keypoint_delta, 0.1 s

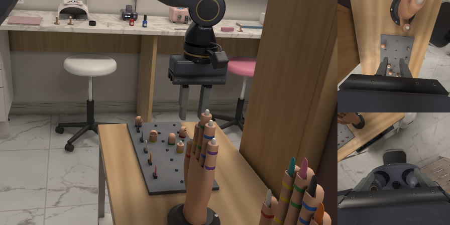R -202 50 373, 0 100 0, -18 0 -98, 110. L 80 328 736, 0 100 0, -97 0 -24, 31. Camera 493, 4 41 91, 100 -9 0

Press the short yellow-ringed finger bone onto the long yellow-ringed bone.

R500500500 L497533540501500501501500501
